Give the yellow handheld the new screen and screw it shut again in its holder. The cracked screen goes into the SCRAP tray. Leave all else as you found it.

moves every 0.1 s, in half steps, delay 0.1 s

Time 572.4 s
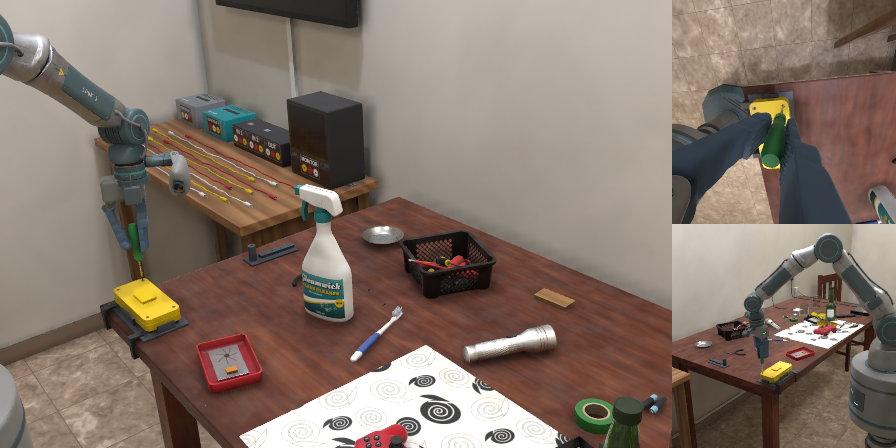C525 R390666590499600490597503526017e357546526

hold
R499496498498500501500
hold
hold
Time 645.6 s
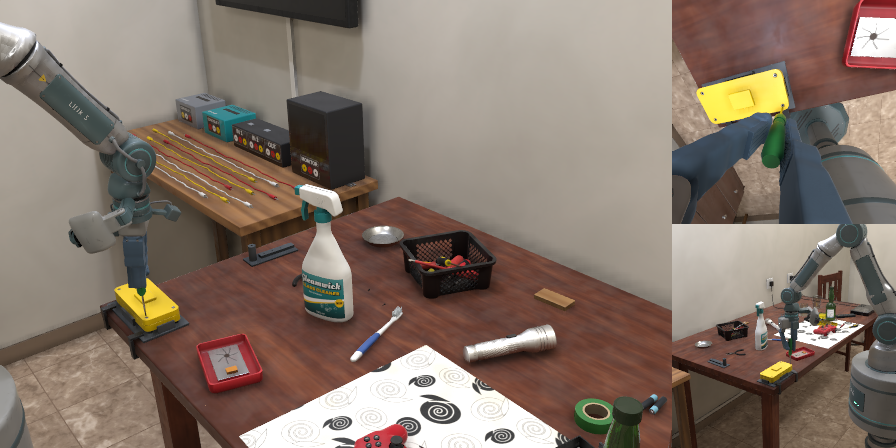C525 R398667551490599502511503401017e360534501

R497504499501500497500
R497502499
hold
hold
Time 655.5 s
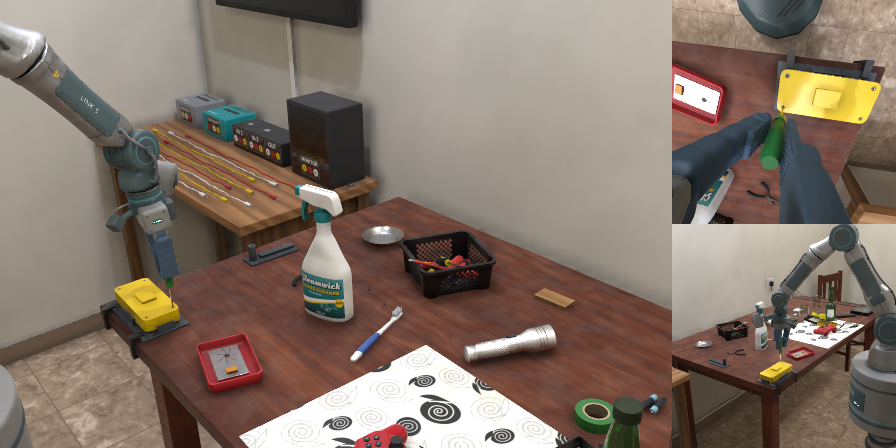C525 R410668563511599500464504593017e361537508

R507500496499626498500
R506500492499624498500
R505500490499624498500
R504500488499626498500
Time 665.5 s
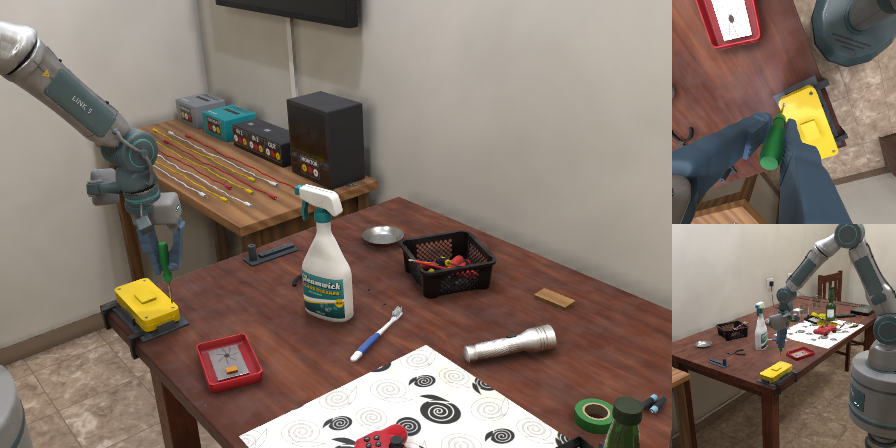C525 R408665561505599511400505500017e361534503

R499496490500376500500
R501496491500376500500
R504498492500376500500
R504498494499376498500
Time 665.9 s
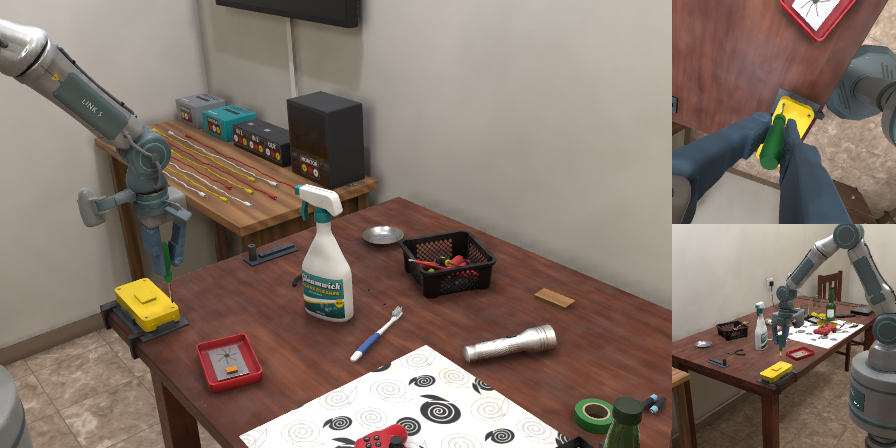C525 R408665560496599512427505432017e364535503

R504498494499386498500
R503498495500428500500
R501498497500472500500
R499496498
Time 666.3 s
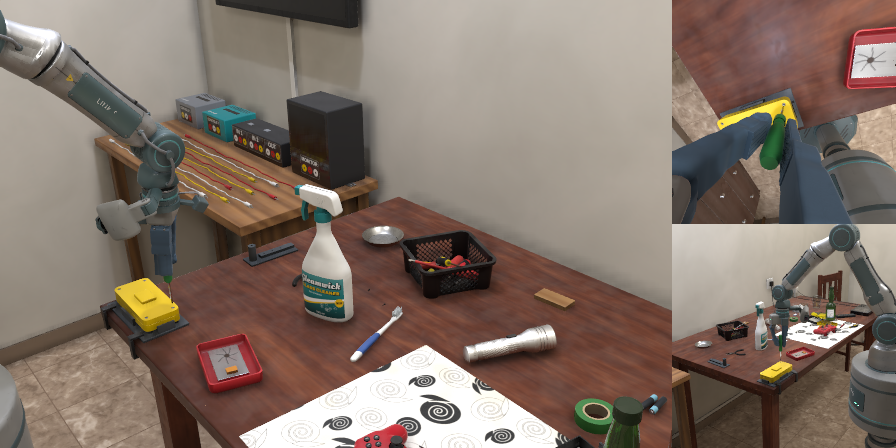C525 R409665559489599504503505400017e367538505

hold
hold
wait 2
R497498499500498500500
hold
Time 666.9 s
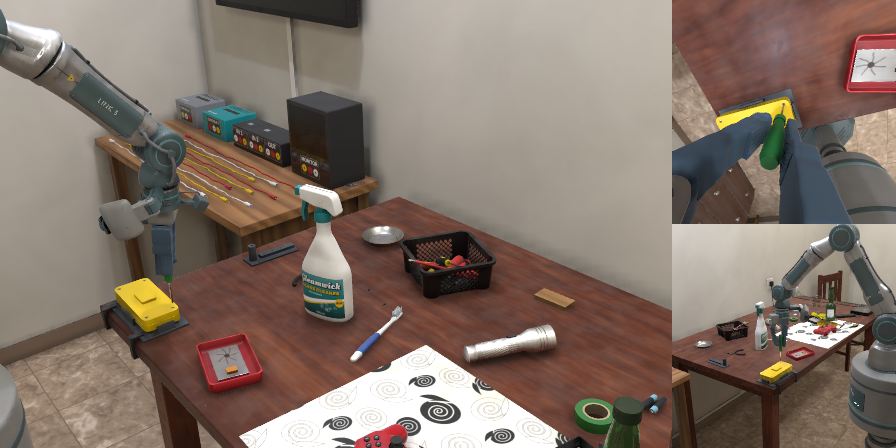C525 R409665559489599504504505400017e367538505

hold
R497504499
R497512497
R497512497
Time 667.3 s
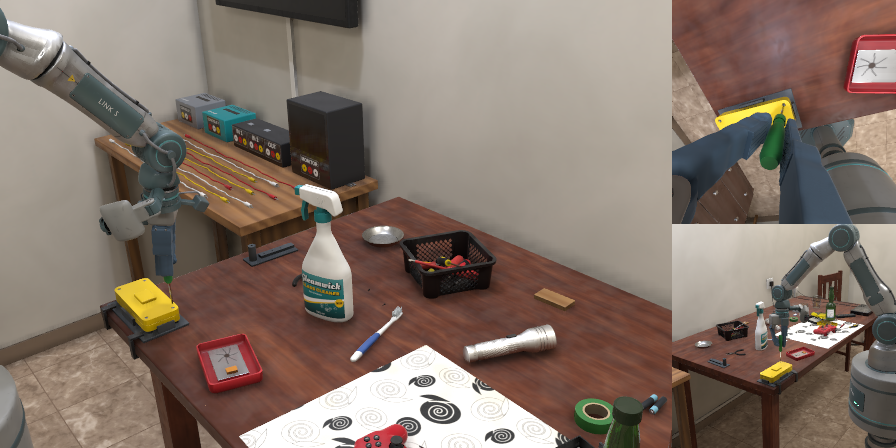C525 R409666559489599504505505400017e367538505

R497508499
R497504499
R497504499
hold
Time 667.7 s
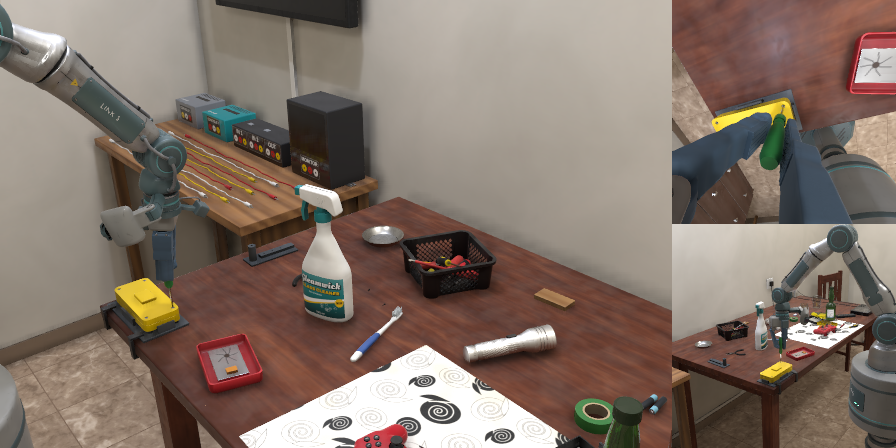C525 R409668559489599504505505400017e368539506

hold
R496500499500550500500
R492500502500600500500
R490500503500626500500
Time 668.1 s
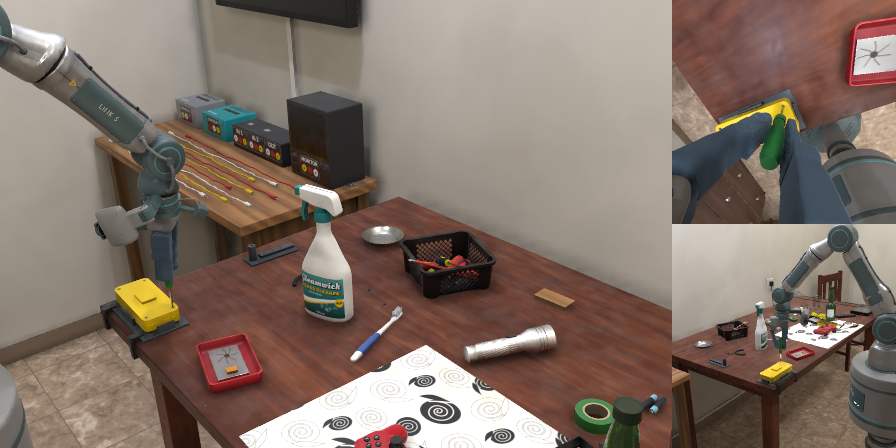C525 R409668559490599506484505401017e368539506

R491500505500626500500
R492500507501624502500
R494500508501622502500
R498500507501618502500
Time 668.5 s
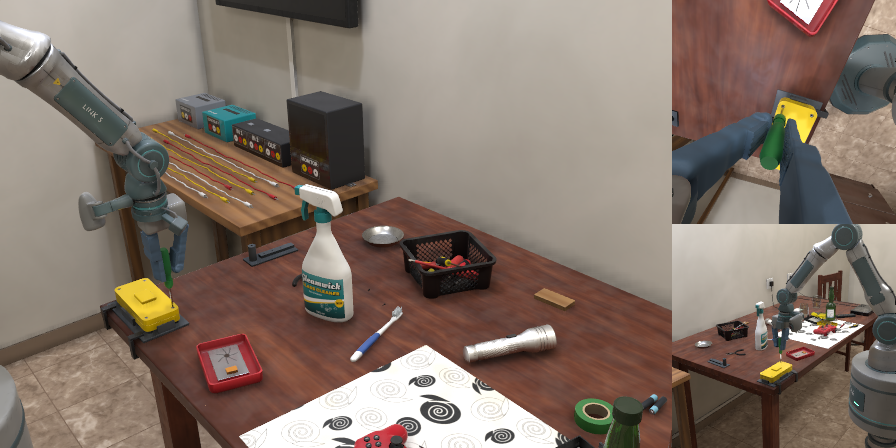C525 R408668561499599512414505449017e364536504

R498500507502616499500
R500500506502616499500
R502500506502616499500
R504500505501616502500
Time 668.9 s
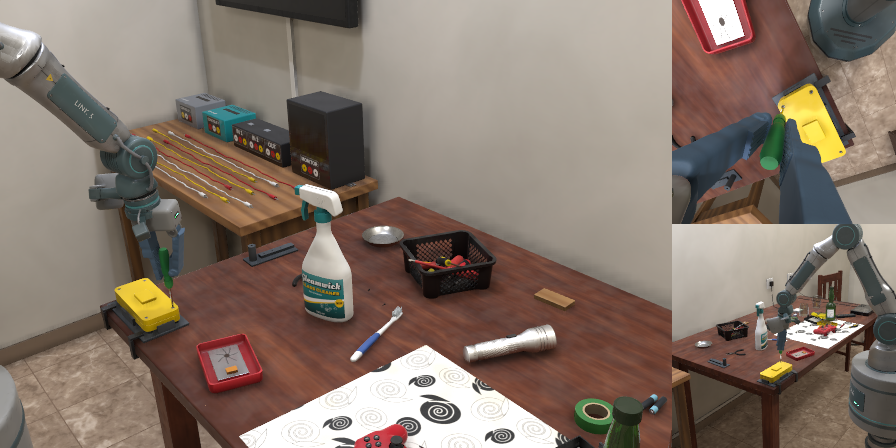C525 R408668562508599509404505529017e361535505

R505500503500618500500
R507500502500620500500
R506500500502624499500
R508500498502626499500
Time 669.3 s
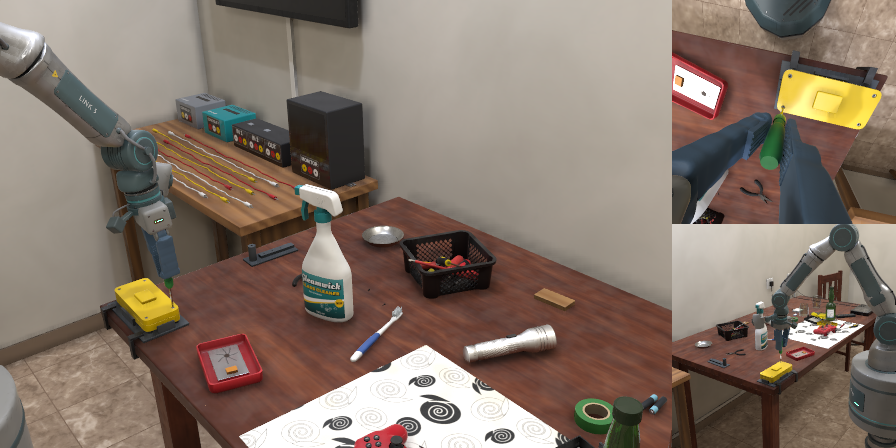C525 R409668563512599500457505590017e361537508

R507500496501628497500
R506500494499626498500
R506500492499626498500
R505500490499626498500
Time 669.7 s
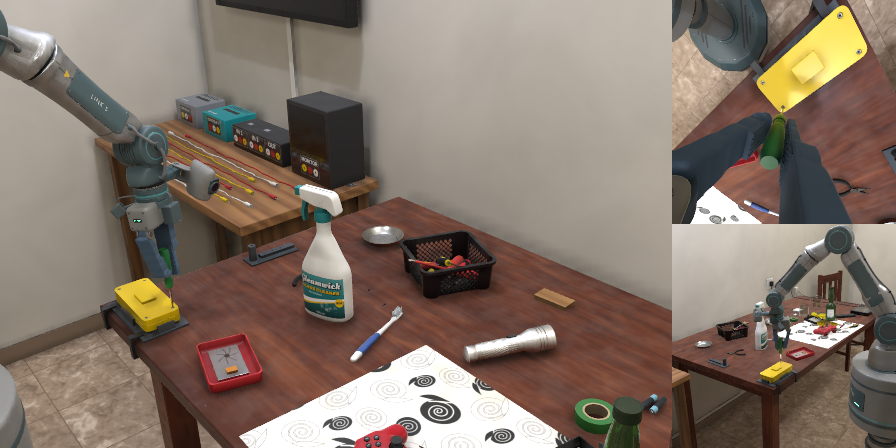C525 R411668563508599491543505590017e363540512

R503500489499628498500
R500500487500628500500
R496500489500628500500
R494500487498626501500
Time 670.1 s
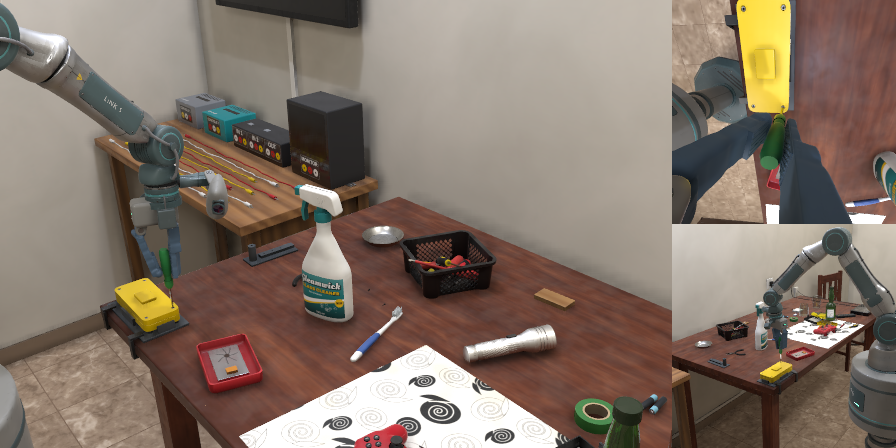C525 R412668561498599489597505523017e367541513

R492500490498626501500
R493496492498600501500
R494490496498544501500
R498484501498476501500
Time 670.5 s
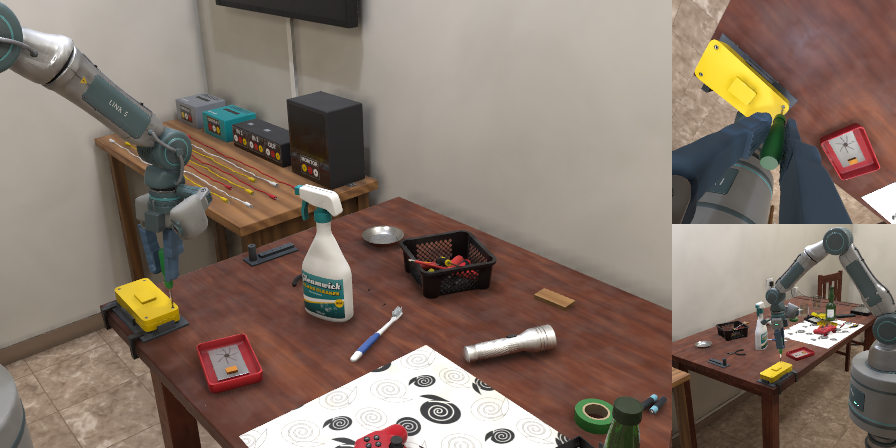C525 R411668559491599493586505449017e369541511

R501484504500420500500
R502490506501390502500
R501494508500378500500
R500494506502376499500
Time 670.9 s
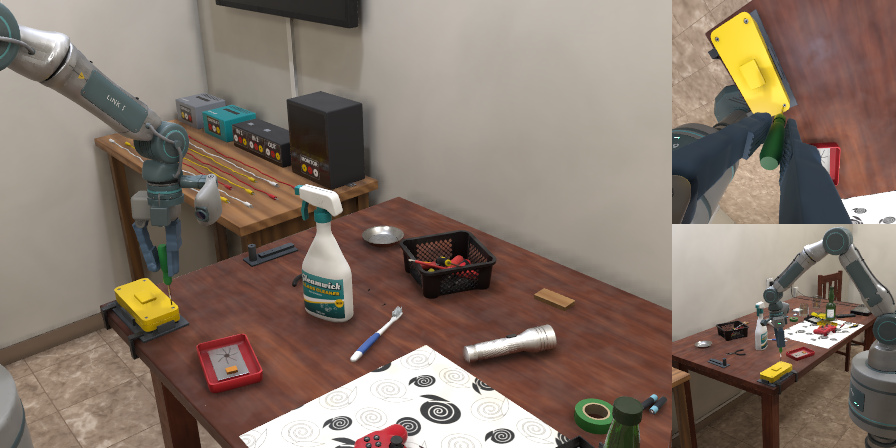C525 R411666560495599488600505503017e368541512

R498492507502376499500
R496492506502378499500
R494494506502376499500
R490496503502376499500
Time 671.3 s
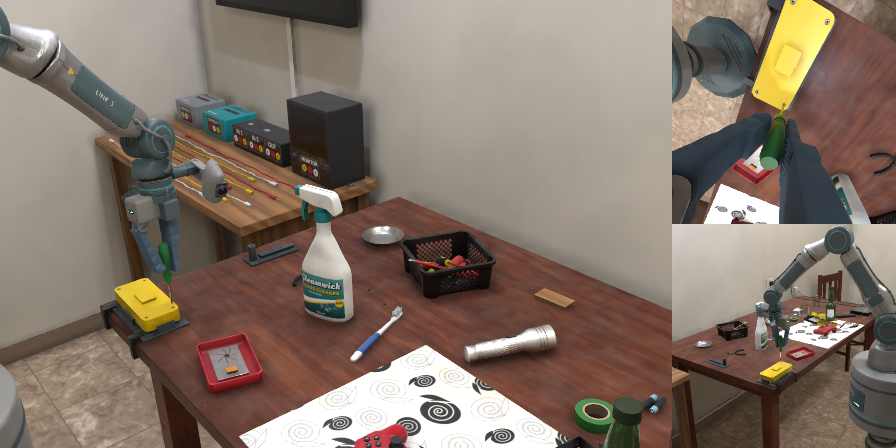C525 R411665562506599489562505578017e364540512

R490494503502376499500
R490496501500376500500
R489496499500376500500
R491498497501378502500
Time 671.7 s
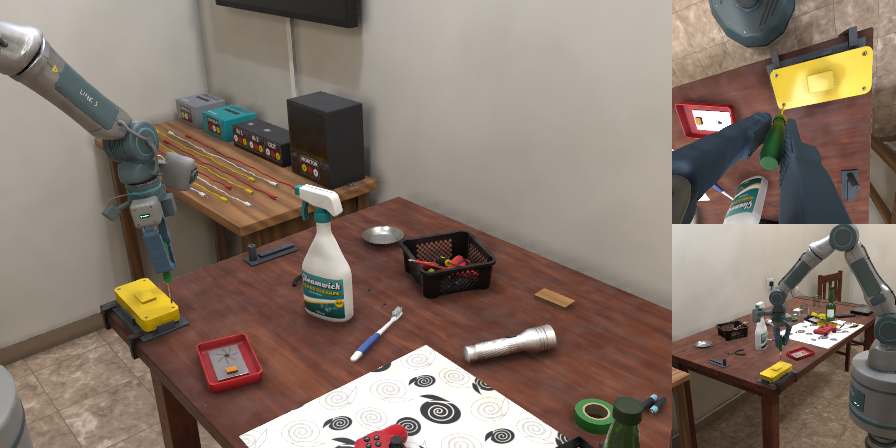C525 R410665563512599498479505598017e360537509

R490496495501380502500
R492496494500382500500
R491496492500384500500
R493498492500386500500
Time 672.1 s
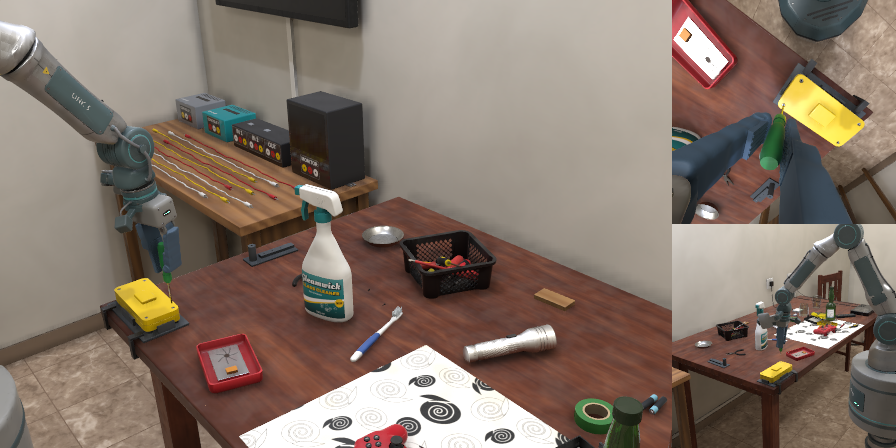C525 R408665562510599508413505550017e359535504

R495498491500388500500
R497498490500386500500
R499496490500382500500
R501498489500378500500
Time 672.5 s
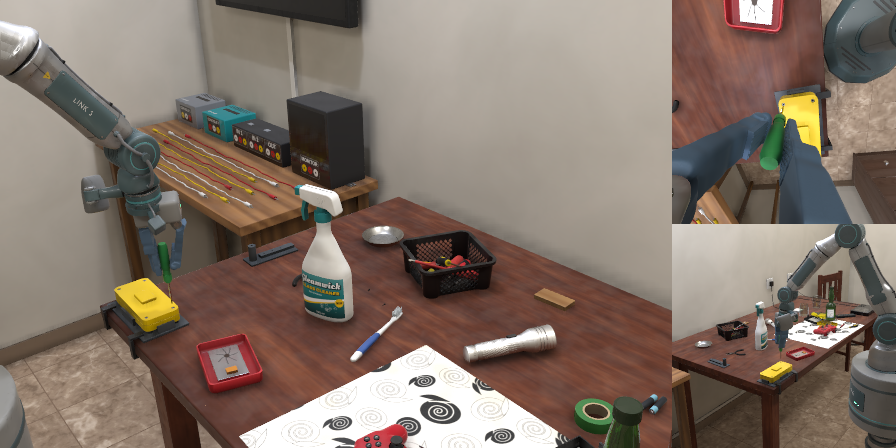C525 R408665561502599513404505473017e361534502

R501498491498376501500
R504498492498376501500
R504498492500376500500
R504498494502380499500
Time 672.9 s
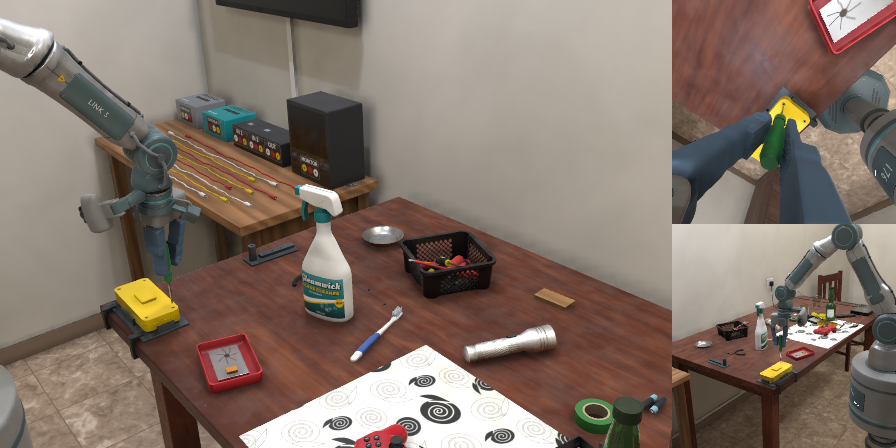C525 R408665560491599509459504409017e365536503

R503498495501418497500
R501496497499464498500
hold
hold
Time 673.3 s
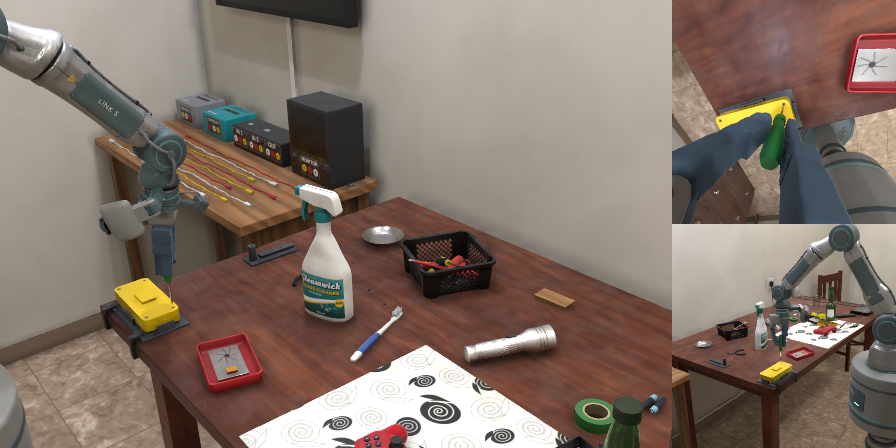C525 R409665559488599504505505400017e367538505

R497498499
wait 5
R497504499
R497512499
R497514499
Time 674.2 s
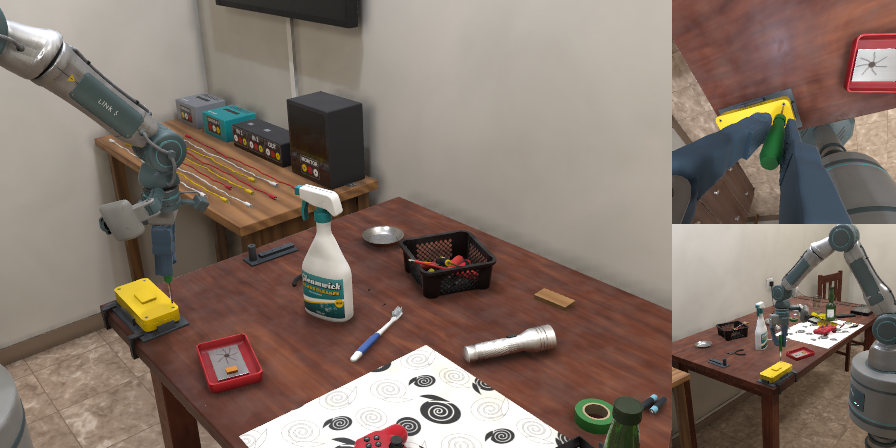C525 R409665559488599504505505400017e367538505

R497508499
R499504498
R499502498
hold
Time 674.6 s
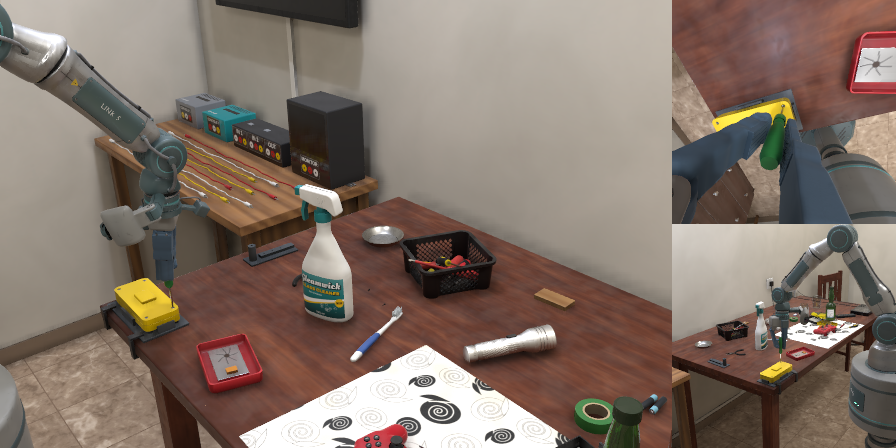C525 R409668559488599504505505400017e368539506

R497500499
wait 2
R494500500500548500500
R490500503500598500500
R489500506500626500500
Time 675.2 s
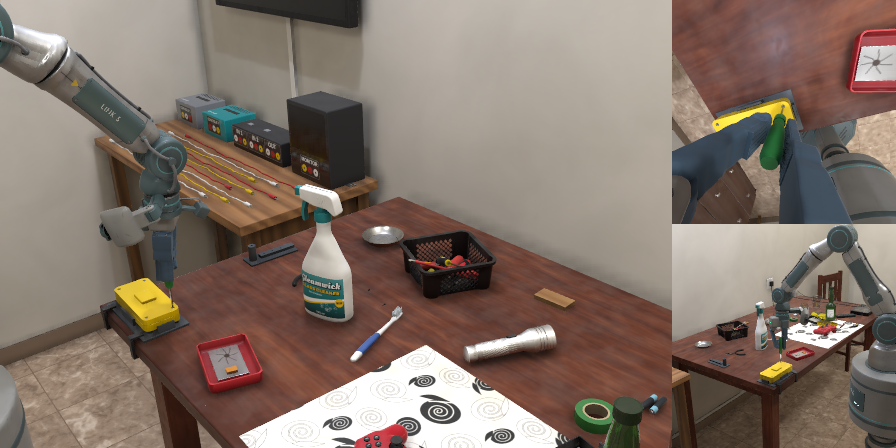C525 R409668559489599505495505400017e368539506

R491500505500626500500
R494500506501624502500
R496500508501622502500
R498500507501620502500
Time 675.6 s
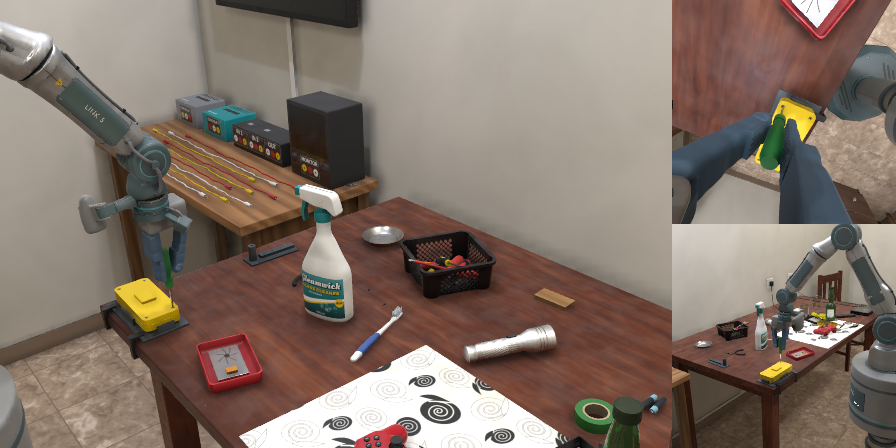C525 R408668560497599512420505440017e364536504

R498500507502616499500
R500500506502614499500
R502500506500614500500
R504500505500616500500
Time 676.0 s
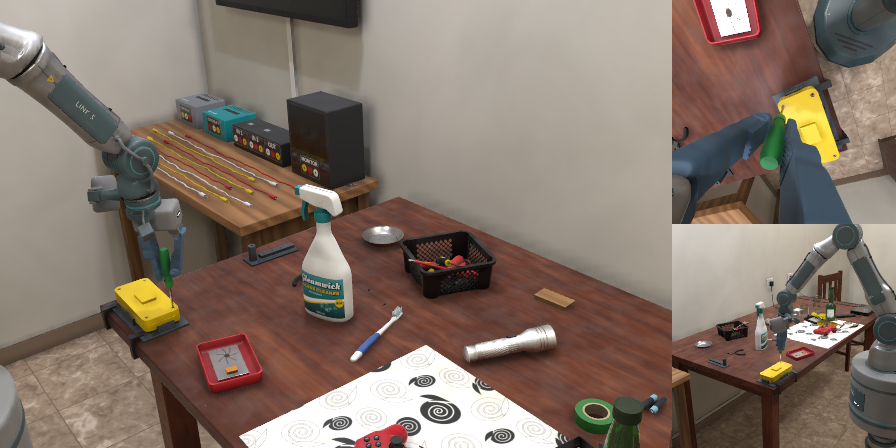C525 R408668562507599510402505519017e361535505

R505500503502616499500
R505500503502616499500
R506500500502620499500
R508500498500626500500
